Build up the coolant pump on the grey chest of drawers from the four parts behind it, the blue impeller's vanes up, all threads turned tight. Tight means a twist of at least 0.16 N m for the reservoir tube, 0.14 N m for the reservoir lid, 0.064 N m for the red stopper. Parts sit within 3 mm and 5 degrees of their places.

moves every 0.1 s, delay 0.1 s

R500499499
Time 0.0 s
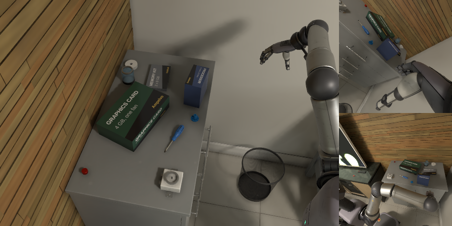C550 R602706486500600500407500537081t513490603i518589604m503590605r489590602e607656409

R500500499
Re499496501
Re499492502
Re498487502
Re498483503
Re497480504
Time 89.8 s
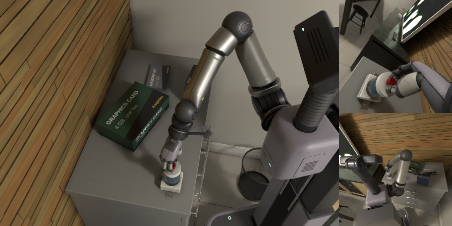C550 R503730388501600501442501419015t511523605i520551605m505551605r492536547e552639451

R500500500500473500500t503498500i500505501m500504500
R500500498500454500500t501496499i500505500m500506500r500499502e462562560
R499499499500438501500i499504500r500499504
R497499501500429501500t499498500r500498505
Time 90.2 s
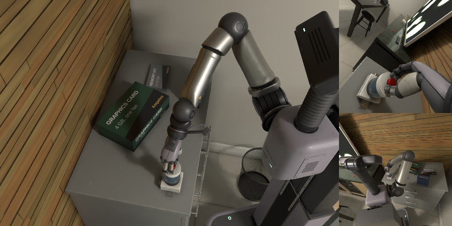C550 R503730388501600501459501409023t514521605i521557605m505556605r492536547e547647460

R497499503499424500500r500499505
R499499502499421499500r500499504e457548483
R501499500499420499500t499500500r500500503
R502499499499419499500i500501501
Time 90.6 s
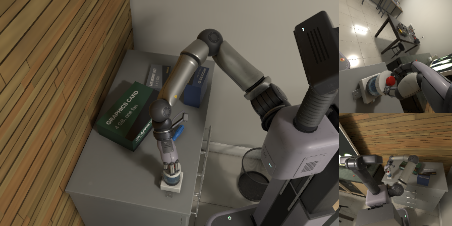C550 R502731389499600502535502407028t513519604i520559605m505559605r492534554e532667466

R502499499499419499500
R503499499500419498500
R503499499500419498500
R502499499501420499500
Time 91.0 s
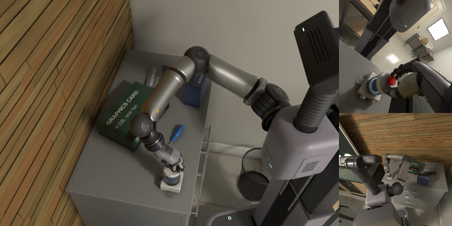C550 R502730389499600500594501467028t513519604i520560606m505559605r492534555e522673451

R502499499501420499500e495495454
R502499498501420500500e504480457
R502499499501420500500e515463459
R501499499501420500500i500499499e522455466
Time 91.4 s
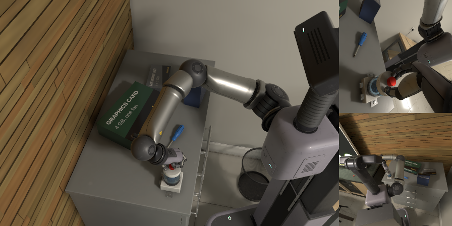C550 R502730388499600499586501550028t513519604i520560606m505559605r492534555e519672436

R501499500502420500500e525456478
R501499501502420499500
R501499502502420499500i500501500
R501499501501420499500
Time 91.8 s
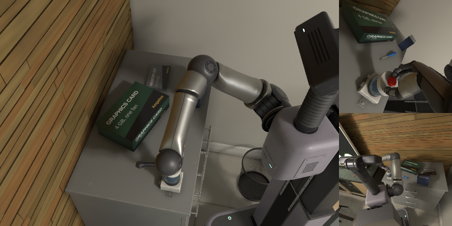C550 R502730388499600499518501598028t513519604i520559605m505559605r492534555e525659428

R501498500501420500500
R501498499501420500500
R501499499501420500500
R501499499501420500500
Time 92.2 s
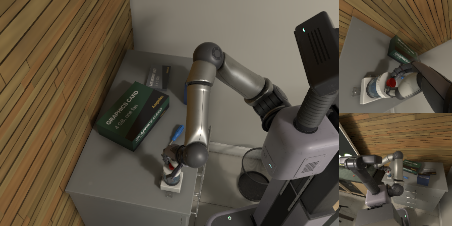C550 R502730389500600500437500578028t513519604i520560605m505559605r492534555e529654437

R502499499500420501500
R502499499500419501500
R502499499500421501500e517537573
R501499499500426501500
